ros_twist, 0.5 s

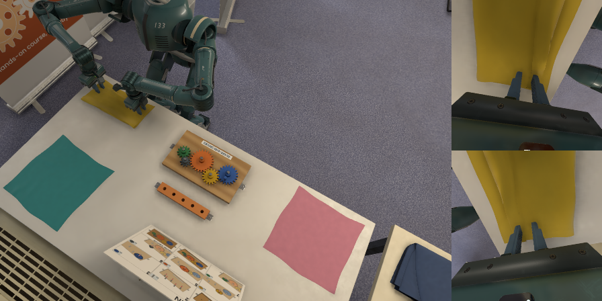R 389 -141 815, 0 0 -100, 100 0 0, 21. L 382 98 815, -1 -1 -100, -100 -1 1, 21. Base. Camera 857 749 1955, -40 -17 -90, -50 86 6

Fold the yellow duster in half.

right_twist: {linear: {x: -0.011, y: 0.000, z: 0.000}, angular: {x: 0.00, y: -0.01, z: 0.00}}
right_gripper: {position: 0.032}
left_twist: {linear: {x: -0.013, y: 0.000, z: -0.002}, angular: {x: 0.00, y: 0.00, z: 0.00}}
left_gripper: {position: 0.032}
cmd_vel: {linear: {x: 0.000, y: 0.000}, angular: {z: 0.000}}
